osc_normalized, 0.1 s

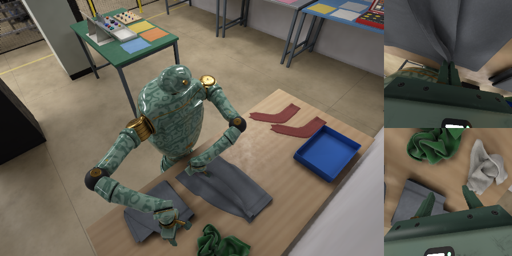R 518 -397 981, 19 -1 -98, 64 -76 13, 67. L 261 -82 850, -45 11 -89, -2 -99 -12, 4. Base. Camera 801 -478 1975, -52 41 -75, 67 74 -6

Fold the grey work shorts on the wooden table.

[0.000, 0.000, 0.000, 0.000, 0.000, 0.000, -0.22, -0.003, -0.045, -0.020, 0.005, -0.004, 0.000, 0.96, 0.000, 0.000, 0.000]
